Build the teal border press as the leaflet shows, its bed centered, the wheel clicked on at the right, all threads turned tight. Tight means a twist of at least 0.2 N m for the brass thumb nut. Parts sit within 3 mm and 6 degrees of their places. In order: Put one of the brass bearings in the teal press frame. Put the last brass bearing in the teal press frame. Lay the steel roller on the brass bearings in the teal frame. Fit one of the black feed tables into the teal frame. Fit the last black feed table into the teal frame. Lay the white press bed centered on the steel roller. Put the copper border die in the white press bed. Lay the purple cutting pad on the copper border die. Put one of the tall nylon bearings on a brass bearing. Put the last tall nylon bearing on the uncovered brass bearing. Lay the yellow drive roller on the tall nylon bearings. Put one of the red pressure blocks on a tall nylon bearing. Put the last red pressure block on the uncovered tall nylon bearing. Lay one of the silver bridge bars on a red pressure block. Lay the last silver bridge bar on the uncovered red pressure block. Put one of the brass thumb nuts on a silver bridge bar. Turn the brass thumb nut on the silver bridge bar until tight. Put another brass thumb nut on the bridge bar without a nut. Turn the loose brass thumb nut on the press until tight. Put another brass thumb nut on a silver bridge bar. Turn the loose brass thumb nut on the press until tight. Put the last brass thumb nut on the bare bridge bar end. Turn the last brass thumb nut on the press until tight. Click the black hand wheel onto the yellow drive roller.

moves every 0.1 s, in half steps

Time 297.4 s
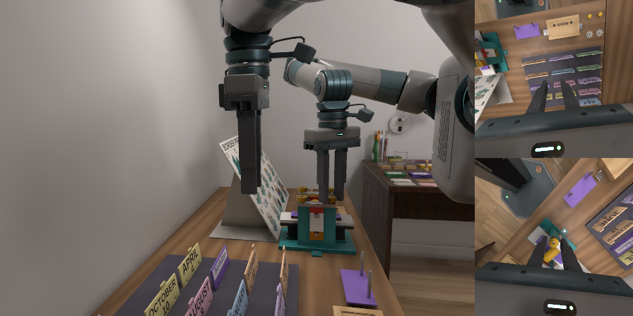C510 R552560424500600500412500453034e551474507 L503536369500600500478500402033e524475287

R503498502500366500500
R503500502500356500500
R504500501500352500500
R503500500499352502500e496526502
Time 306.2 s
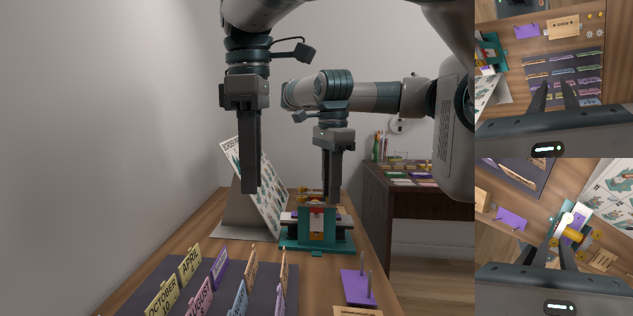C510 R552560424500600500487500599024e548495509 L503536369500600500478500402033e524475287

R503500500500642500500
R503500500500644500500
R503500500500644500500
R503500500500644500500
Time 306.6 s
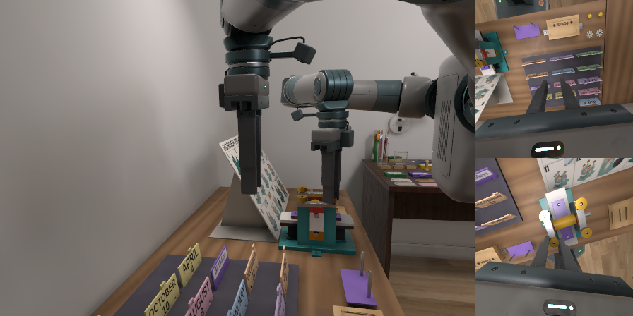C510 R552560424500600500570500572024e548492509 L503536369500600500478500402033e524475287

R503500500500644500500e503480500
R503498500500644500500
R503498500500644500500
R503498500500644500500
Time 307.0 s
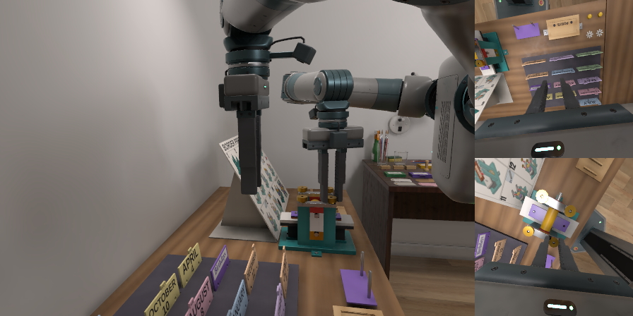C510 R552560424500600500600500509024e549488509 L503536369500600500478500402033e524475287

R503498500500642500500
R501498498500642500500
R501498498500642500500e504476498
R501498498500644500500
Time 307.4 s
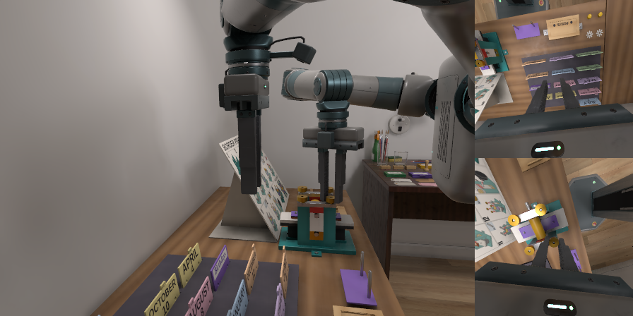C510 R552560424501600500569500428024e549485508 L503536369500600500478500402033e524475287

R501498498500644500500
R501498498500646500500
R503498500500640500500
R504498501500602500500
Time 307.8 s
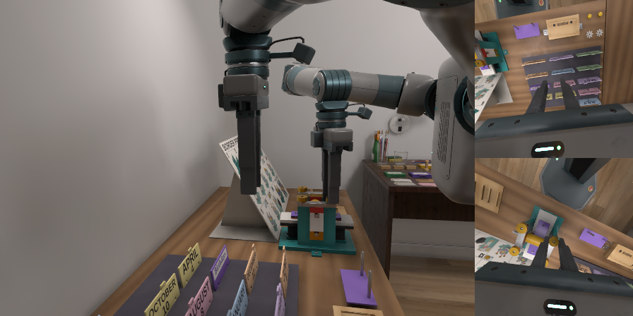C510 R552560424501600500506500400025e550481508 L502536369500600500478500402033e524476287

hold
hold
R503498500500510500500
hold
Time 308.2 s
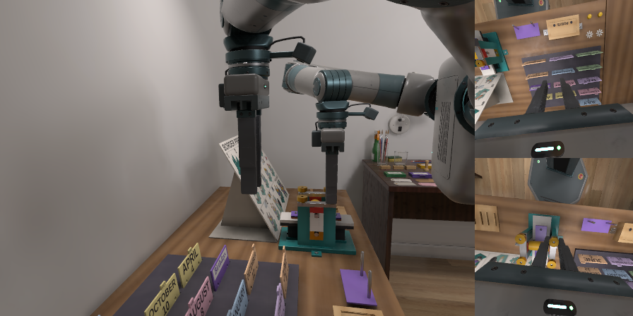C510 R552560424501600500474500403023e550480508 L503536369500600500478500402033e524476287

hold
hold
R503498500499504502510
R503498500499504502509
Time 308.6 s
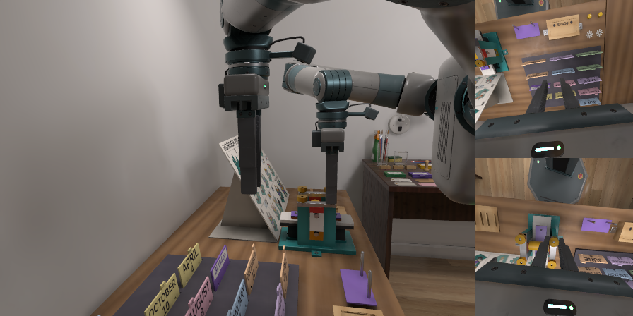C510 R552560424501600500473500404024e550480508 L503536369500600500478500402033e524476287

hold
hold
R503488502500500500500
R503468502
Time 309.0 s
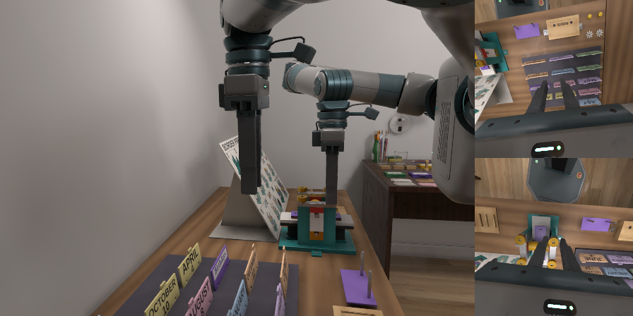C510 R552560424500600500472500404032e550480508 L503536369500600500478500402033e524476287

R502448514
R502440536501500498500
R501450569500502497500
R501474603498502496500
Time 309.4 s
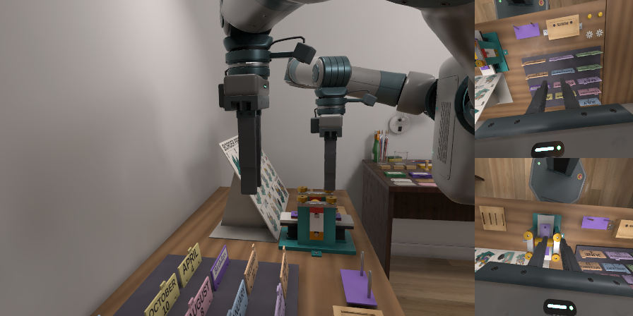C510 R552552428501600500472500404032e554475513 L503536369500600500478501402033e524476287

R500496629497502493500e569518624
R501510642497502493500e580528629
R501514645499502492533
R501516645499504494500
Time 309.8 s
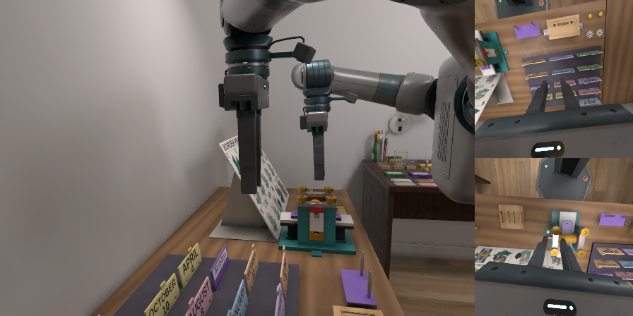C510 R551552450504600498470499405041e566479534 L503536369500600500478500402033e524475287

R500516646499504494500
R500516646499504494500
R500516649500502493500
R500516649500502493500e605528581
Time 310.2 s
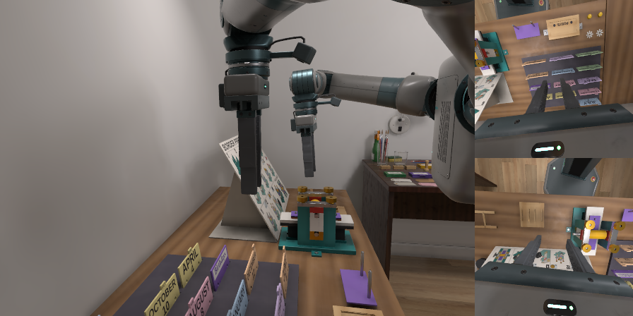C510 R551554471507600497469499405065e583485552 L503536369500600500478501402033e524476287

R499518648499502494500e603526569
R499516648499502494500
R500516646499504494500
R499516648499504494500
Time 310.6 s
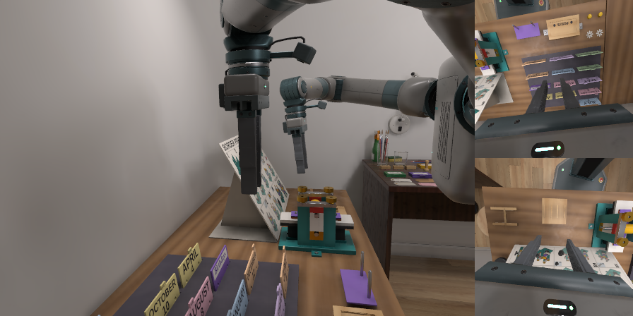C510 R550558498512599495467499406065e600489563 L503536369500600500478500402033e524476287

R499516648499504494500
R499516648499502494500
R500516646499502494500e560512522
R500516646499502494500
